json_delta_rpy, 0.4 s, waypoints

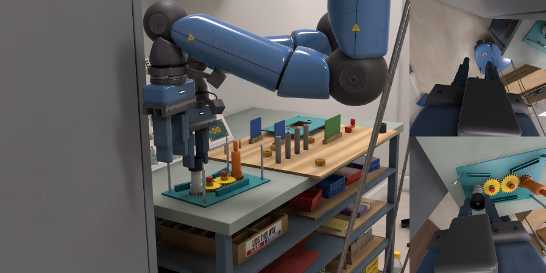R 471 57 84, 0 0 -100, -22 -97 0, 32. L 370 289 173, 0 0 -100, 0 -100 0, 39. Base. Camera -204 1116 451, 51 -83 -24, -86 -51 -4

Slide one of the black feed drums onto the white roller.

{"right": {"position": {"x": 0.0, "y": 0.2, "z": -33.0}, "rotation": {"roll": 0.1, "pitch": 0.0, "yaw": 0.0}, "grip": 0.29}, "left": {"position": {"x": -0.1, "y": 0.0, "z": 0.0}}, "base": {"forward": -0.1, "left": 0.0, "turn_left": 0.0}}
